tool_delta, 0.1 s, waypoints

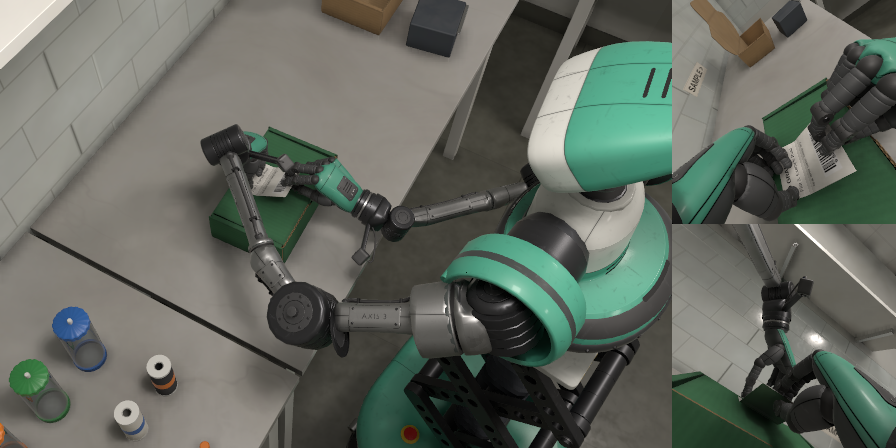R -12 1208 820, -81 44 38, -39 -90 19, 0, tips 15 41 123, 23 52 125, 6 53 125, -10 43 56, -22 42 51. L -85 1227 841, -3 99 -10, -27 -10 -96, 24, tips 15 -27 124, 21 -65 125, 4 -66 125, -12 -67 122, -27 -69 109. Base. Camera 1321, 5 85 52, 100 -6 0

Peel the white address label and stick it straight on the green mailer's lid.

R500504498498500500501t500499500i500502500m500502500r500500500l501498502 L500499506500500500501t500500500i500499500m500500500l500500500 B500500500
